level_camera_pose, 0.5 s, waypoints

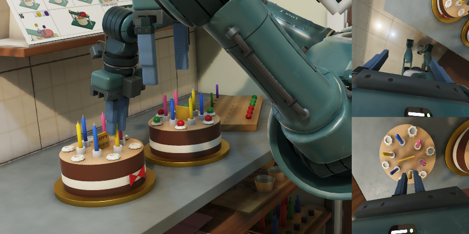R -139 289 1007, -17 98 13, 60 0 80, 17. L -22 139 787, 0 100 0, 39 0 92, 110. Base. Camera 427, -2 27 96, 100 6 0
R465572502483598513560500580017 L494535447500600500539500592110 B500500500

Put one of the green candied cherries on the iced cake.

R468560504482598512559500580018
